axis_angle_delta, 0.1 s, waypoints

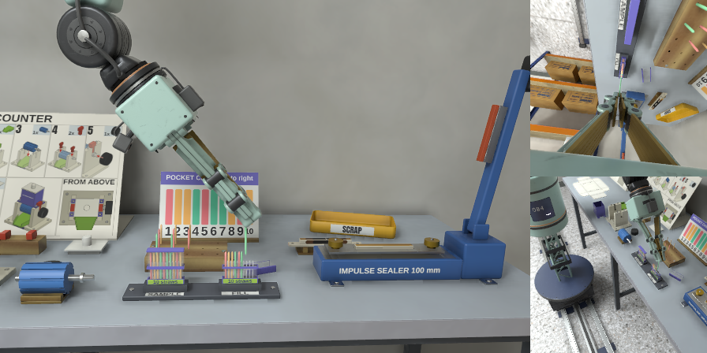R 737 354 142, 65 -1 -76, 1 100 0, 3. Camera 698 -339 332, 10 98 -19, 100 -9 3

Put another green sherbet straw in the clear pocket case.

position: -0.1 0.0 -1.3; rotation: 0.70 0.71 -0.03 1.3; gripper: 0.4
